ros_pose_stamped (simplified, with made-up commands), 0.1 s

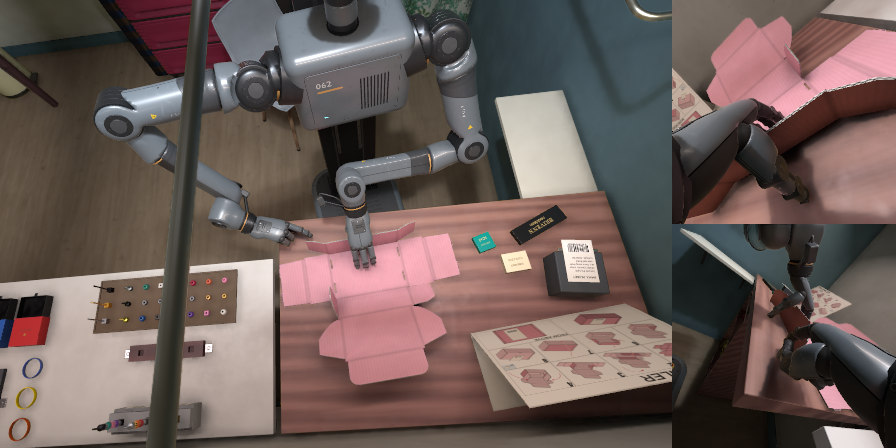R 301 -262 806, 17 32 -93, 43 83 36, 0, tips 35 77 95, 30 110 121, 6 40 65, -13 37 60. L 384 -72 815, 5 0 -100, -100 1 -5, 96, tips 17 13 122, 29 -106 123, 6 -107 124, -18 -107 121. Base. Camera 692 -101 1858, -35 -2 -94, 22 97 -10
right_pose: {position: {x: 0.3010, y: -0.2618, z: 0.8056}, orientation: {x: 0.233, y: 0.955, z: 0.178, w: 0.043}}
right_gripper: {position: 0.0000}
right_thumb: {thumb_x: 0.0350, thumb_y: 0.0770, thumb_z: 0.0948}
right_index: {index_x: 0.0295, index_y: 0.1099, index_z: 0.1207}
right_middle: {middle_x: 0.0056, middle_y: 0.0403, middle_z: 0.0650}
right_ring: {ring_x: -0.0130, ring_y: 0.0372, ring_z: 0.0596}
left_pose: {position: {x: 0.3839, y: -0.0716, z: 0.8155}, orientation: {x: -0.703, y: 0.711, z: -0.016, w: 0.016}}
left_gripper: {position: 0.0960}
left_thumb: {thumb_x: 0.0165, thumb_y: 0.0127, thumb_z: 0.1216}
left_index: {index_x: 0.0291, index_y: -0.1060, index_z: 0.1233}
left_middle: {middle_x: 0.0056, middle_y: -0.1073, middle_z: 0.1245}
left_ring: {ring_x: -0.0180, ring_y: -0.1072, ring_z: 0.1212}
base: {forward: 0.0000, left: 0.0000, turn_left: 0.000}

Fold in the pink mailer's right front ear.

right_pose: {position: {x: 0.3211, y: -0.2521, z: 0.8026}, orientation: {x: 0.213, y: 0.960, z: 0.179, w: 0.035}}
right_thumb: {thumb_x: 0.0350, thumb_y: 0.0771, thumb_z: 0.0947}
right_index: {index_x: 0.0297, index_y: 0.1094, index_z: 0.1202}
right_middle: {middle_x: 0.0056, middle_y: 0.0403, middle_z: 0.0652}
right_ring: {ring_x: -0.0129, ring_y: 0.0372, ring_z: 0.0595}
left_pose: {position: {x: 0.3800, y: -0.0697, z: 0.7965}, orientation: {x: -0.701, y: 0.713, z: 0.015, w: -0.013}}
left_gripper: {position: 0.0881}
left_thumb: {thumb_x: 0.0165, thumb_y: 0.0126, thumb_z: 0.1216}
left_index: {index_x: 0.0289, index_y: -0.1070, index_z: 0.1232}
left_middle: {middle_x: 0.0056, middle_y: -0.0895, middle_z: 0.1286}
left_ring: {ring_x: -0.0179, ring_y: -0.1064, ring_z: 0.1210}
base: {forward: -0.0003, left: 0.0000, turn_left: 0.001}
